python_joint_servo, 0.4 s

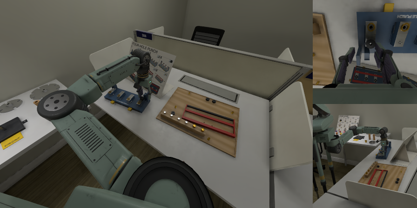R joints -71 99 85 98 -100 -94 -14, 706 191 73, -1 0 -100, 23 97 0, 54. Torso joints 565. Base. Head 12 48. Camera 234 16 543, 65 14 -74, 21 -98 0
arm.servo_j([-1.247, 1.731, 1.491, 1.715, -1.740, -1.633, -0.244])
arm.gripper.move(0.054)
torso.move(0.565)
base.move(0.000, 0.000, 0.000)
head.move(0.208, 0.838)

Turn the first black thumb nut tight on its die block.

arm.servo_j([-1.364, 1.717, 1.462, 1.851, -1.738, -1.638, -0.265])
